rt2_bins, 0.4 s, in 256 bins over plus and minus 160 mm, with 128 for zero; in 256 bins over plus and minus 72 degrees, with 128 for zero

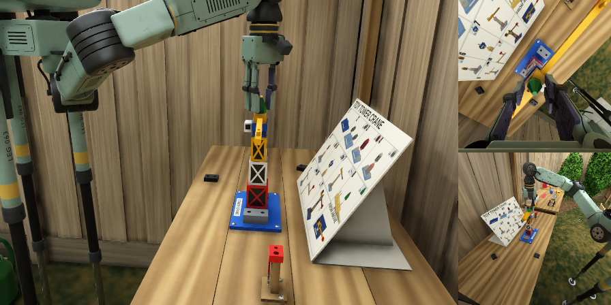R 726 22 1022, 0 0 -100, -65 -76 0, 37. Base. Camera 903 -800 1173, -28 91 -31, 95 30 1

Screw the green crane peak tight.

0 128 128 128 128 128 218 177 128 128 128
